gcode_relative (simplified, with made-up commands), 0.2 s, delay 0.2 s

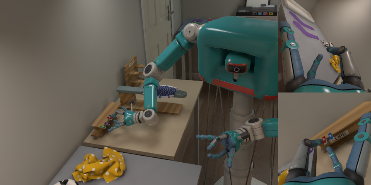R 477 -489 96, 43 -89 -17, -21 8 -97, 18, tips 0 -16 123, 96 0 108, 0 16 123, -92 0 112. L 536 159 245, 94 -34 -9, 8 -4 100, 18, tips 0 16 123, 95 0 110, 0 -16 123, -96 0 109. Base. Camera 1279 648 988, -58 -66 -48, -71 70 -10

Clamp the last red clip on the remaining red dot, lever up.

T1 G91 G1 X1.3 Y-3.0 Z-0.3 A0.0 B0.0 C0.0 S10.5
T1 M100 (thumb) 0.0 5.1 0.0
T1 M100 (middle) 0.0 -4.5 -0.2
T2 G91 G1 X0.0 Y0.0 Z0.0 A0.0 B0.0 C0.0 S18.4
